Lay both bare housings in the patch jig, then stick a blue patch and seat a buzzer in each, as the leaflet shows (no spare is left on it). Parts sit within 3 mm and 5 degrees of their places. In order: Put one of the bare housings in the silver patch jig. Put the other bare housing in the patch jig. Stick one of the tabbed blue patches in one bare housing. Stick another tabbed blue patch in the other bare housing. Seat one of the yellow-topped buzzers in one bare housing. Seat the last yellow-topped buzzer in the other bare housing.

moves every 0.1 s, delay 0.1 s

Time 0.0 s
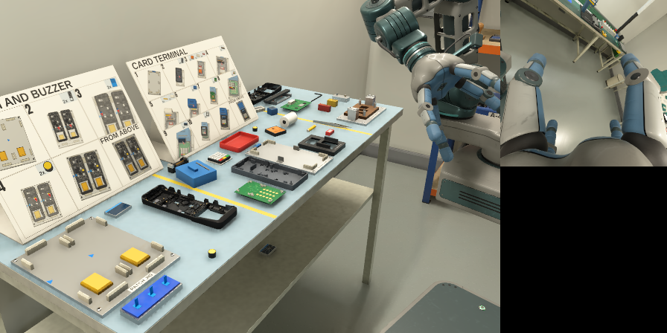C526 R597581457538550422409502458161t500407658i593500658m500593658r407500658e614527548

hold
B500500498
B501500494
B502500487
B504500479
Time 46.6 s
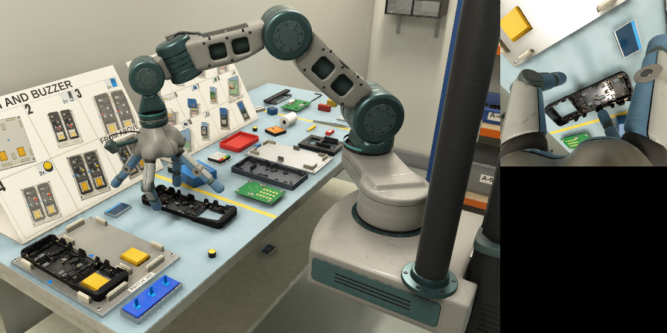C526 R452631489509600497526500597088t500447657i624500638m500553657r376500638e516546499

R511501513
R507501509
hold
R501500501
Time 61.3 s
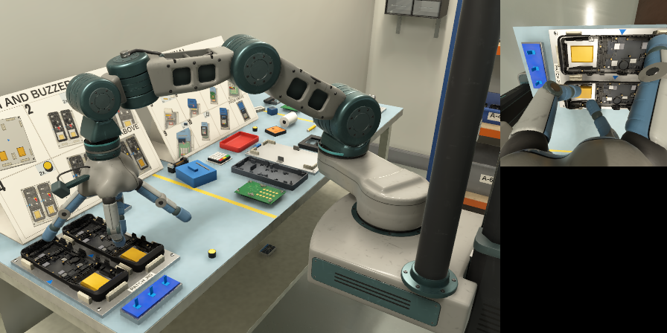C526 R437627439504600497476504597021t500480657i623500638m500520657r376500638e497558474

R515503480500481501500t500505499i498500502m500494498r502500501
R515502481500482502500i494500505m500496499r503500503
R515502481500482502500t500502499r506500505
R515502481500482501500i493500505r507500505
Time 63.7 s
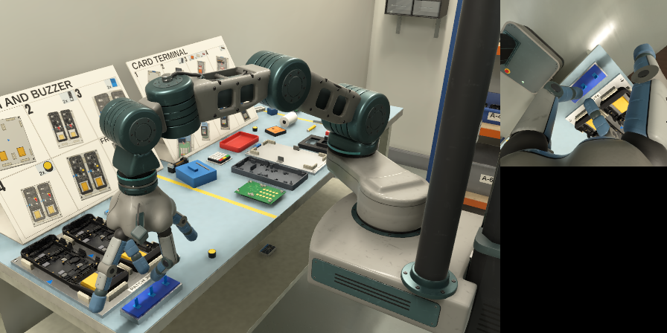C526 R453630417500600500418500557010t500485656i611500648m500513655r389500648e508562463

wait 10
R500507499
R501514499
R501516499
R500514500
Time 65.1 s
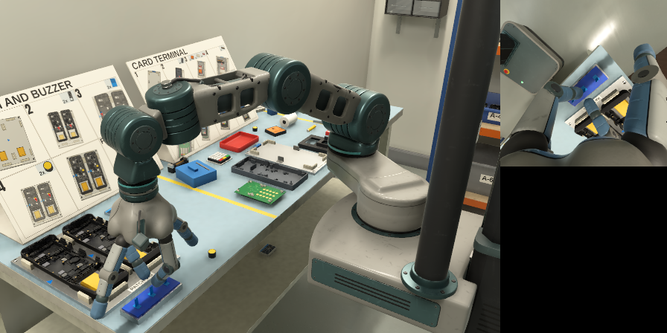C526 R453635417500600500417500556010t500485656i611500648m500513655r389500648e508563463

R500511500
R500508500
hold
hold
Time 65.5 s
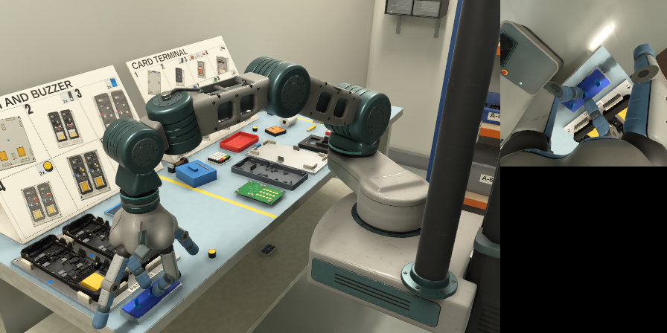C526 R453638417500600500418500557010t500485656i611500648m500513655r389500648e508565462

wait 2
Rt500501502i514500490m500500503r487500490
hold
Rt500503501m500498502
Rt500505500m500495500
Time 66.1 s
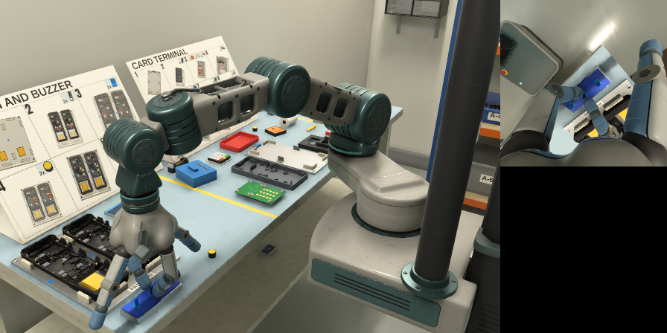C526 R453638417500600500418500557008t500486658i623500639m500513658r378500640e508565463

Rt500505500m500494500
Rt500505500m500494500r499500499
Rt500501499m500498499
Rt500503498i498500502m500495497r503500503
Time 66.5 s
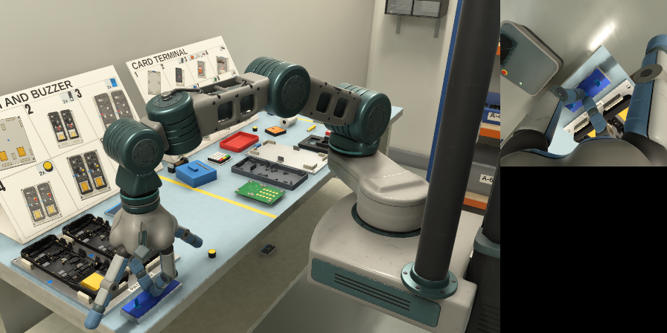C526 R453638417500600500418500557000t500491658i624500638m500508658r376500638e508565463

Ri496500503r504500504
Rt500504499i496500504m500495498r506500505
Ri495500504r505500504
R500499500i494500505r504500503
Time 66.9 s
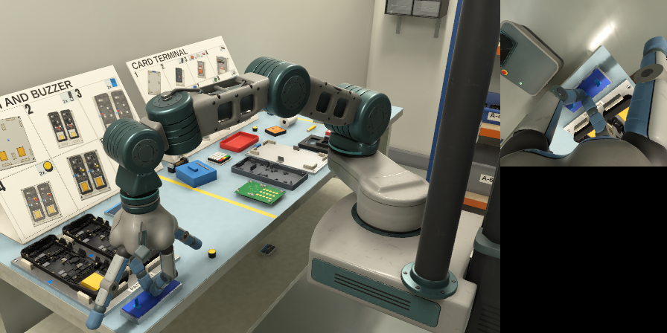C526 R453638417500600500418500557000t500492657i620500642m500508658r381500643e508565463

R500492500i496500503r505500504
R499483501i496500503
R490475504e494496502
R478473507i497500502
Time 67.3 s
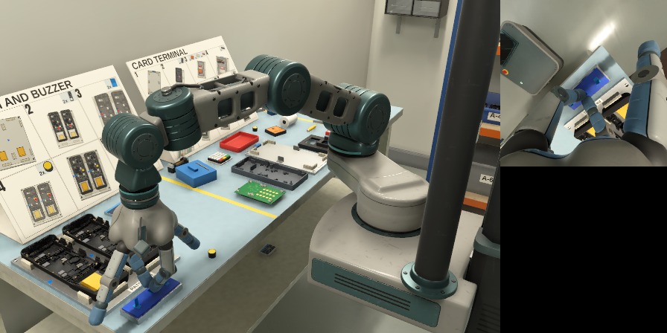C526 R451631417500600500418500557000t500492658i615500646m500508658r386500647e507563463

R463484511
R452498514500500500500
R447507516
R447508517e463508497
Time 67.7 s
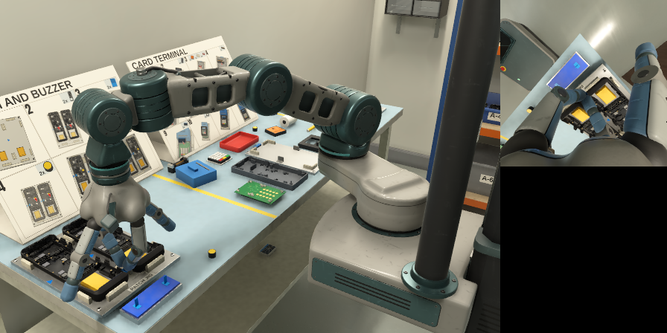C526 R436628422501600500418500557000t500492658i612500647m500508658r387500647e493566463

R448508516
R450508515e466505493
R458507512
R468505509
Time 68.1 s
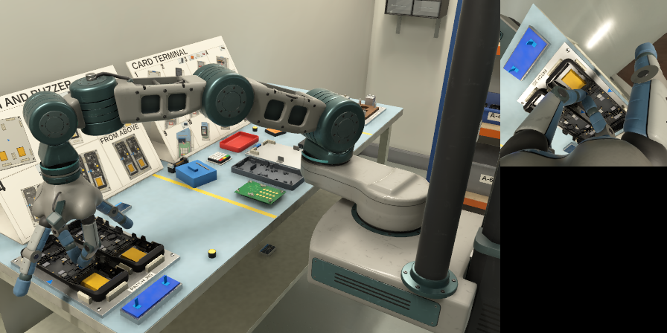C526 R413632429501600500418501557000t500492658i612500647m500508658r387500647e478568461

R479504506
R487503504e493501496
R494501502e497497497
hold
